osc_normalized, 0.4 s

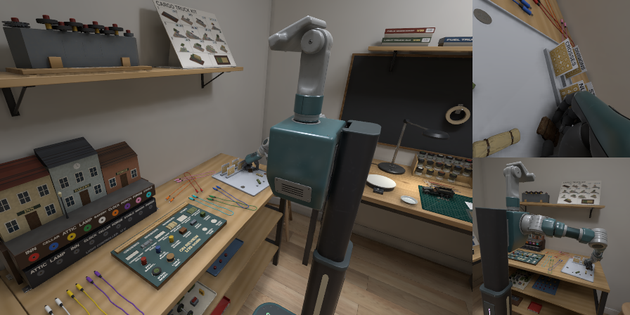R 492 -529 5, 15 -21 -96, 81 58 0, 17, tips 17 24 106, 17 69 107, 6 43 74, -10 40 66, -22 39 59. Base. Camera -118 651 680, 48 -78 -40, -85 -53 2

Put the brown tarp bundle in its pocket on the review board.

[0.000, 0.000, 0.000, 0.000, 0.000, 0.000, 0.77, -0.001, 0.018, 0.000, -0.001, -0.031, 0.000, 0.000, 0.000, 0.000, 0.000, 0.000, 0.000, 0.000, 0.000, 0.000, 0.000, 0.000, 0.000]
